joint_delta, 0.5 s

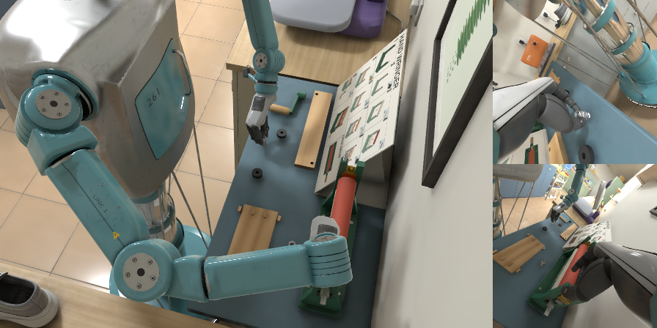R joints 62 36 -50 69 96 -86 -68, 509 -214 245, 0 2 -100, -3 100 2, 22, tips 15 21 124, 16 73 126, 6 44 74. L joints 44 64 -94 108 90 -22 -79, 287 215 30, 26 -5 -97, 16 99 0, 5, tips 15 -31 124, 16 -59 125, 6 -43 73. Torso joints 504. Base. Camera 506 -688 1145, -17 57 -80, 96 29 0

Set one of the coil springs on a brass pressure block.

R498503491528488500528497t500502500i500497500m501500500 L507509502516491493515495t500496499i500503500m500500494
